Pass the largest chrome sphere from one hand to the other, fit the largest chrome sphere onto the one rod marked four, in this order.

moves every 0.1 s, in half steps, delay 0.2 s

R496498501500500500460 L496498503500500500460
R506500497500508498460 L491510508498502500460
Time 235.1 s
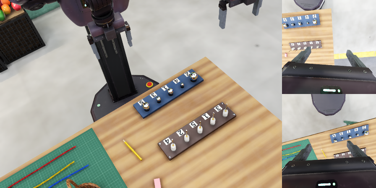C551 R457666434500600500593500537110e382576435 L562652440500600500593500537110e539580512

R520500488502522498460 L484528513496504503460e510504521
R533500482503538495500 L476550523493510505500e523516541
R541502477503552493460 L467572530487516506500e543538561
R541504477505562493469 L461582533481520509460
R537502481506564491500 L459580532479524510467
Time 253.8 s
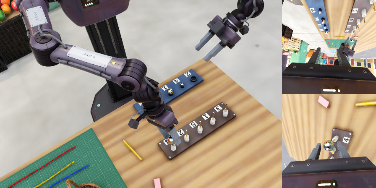C551 R500713370530590468438544565050e409636416 L531679431427561471538501407050e561636525

R470406528
R472410527
R478428522
R485450517
R492474510
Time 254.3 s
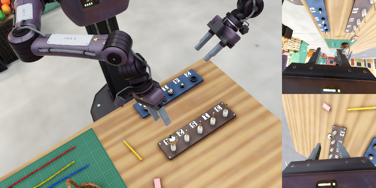C551 R494691376531589468438545564050e400627413 L531679432427561471538500407050e561636525

hold
hold
hold
hold
hold
hold
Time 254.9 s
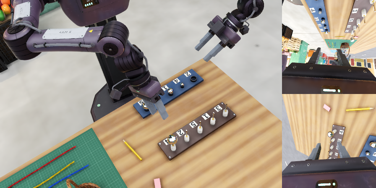C551 R493687378530590468438544565050e399624413 L531679432427561471538500407050e561636525

R498500500
hold
hold
hold
hold
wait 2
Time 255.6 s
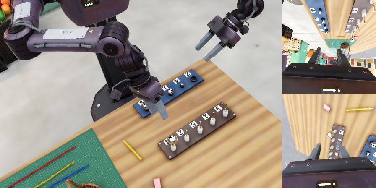C551 R493687377530590468438544565050e399624413 L531679432427561471538501407050e561636525

hold
hold
hold
hold
hold
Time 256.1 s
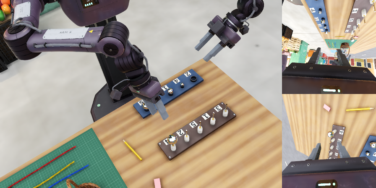C551 R493687378530590468438544565050e399624413 L531679432427561471538501407050e561636525

done
